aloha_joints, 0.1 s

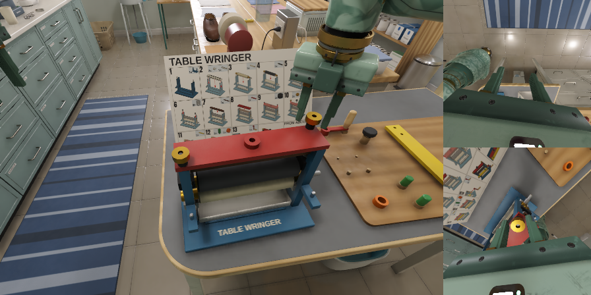R joints 122 28 -98 91 -108 112 48, 521 -123 251, 1 0 -100, -38 -92 0, 36. L joints 140 64 -117 83 -120 127 -116, 496 463 286, 0 1 -100, 100 5 0, 54. Torso joints 262. Base. Head 7 45. Camera 179 10 499, 70 8 -71, 12 -99 0
[2.450, 1.121, -2.043, 1.443, -2.103, 2.216, -2.031, 0.49, 2.130, 0.491, -1.713, 1.584, -1.886, 1.952, 0.832, 0.32, 0.262, 0.000, 0.000, 0.000, 0.117, 0.791]

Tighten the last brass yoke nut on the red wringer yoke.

[2.450, 1.121, -2.043, 1.443, -2.103, 2.216, -2.031, 0.49, 2.152, 0.489, -1.743, 1.581, -1.851, 1.924, 0.404, 0.32, 0.262, 0.000, 0.000, 0.000, 0.118, 0.791]
